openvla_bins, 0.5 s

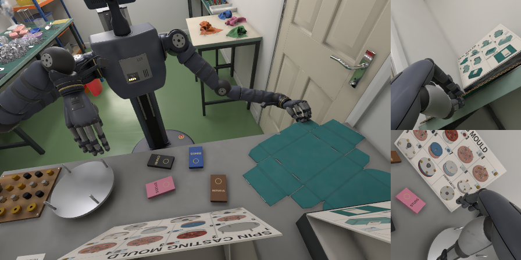R -281 16 568, 8 69 72, 44 62 -65, 96, tips 15 -12 123, 21 106 124, 4 106 125, -13 107 122, -28 104 102. L 486 -43 859, 25 87 -43, 0 44 90, 0, tips 15 -37 124, 19 -50 125, 4 -51 123, -13 -49 122, -27 -49 109. Base. Camera 634, -9 -69 -71

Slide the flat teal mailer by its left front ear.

128 128 128 128 128 128 255 128 128 128 128 128 128 128 128 128 128 128 128 128 128 128 93 122 139 126 113 113 0 128 127 128 128 129 127 128 129 128 128 129 127 128 128 128 128 128 128
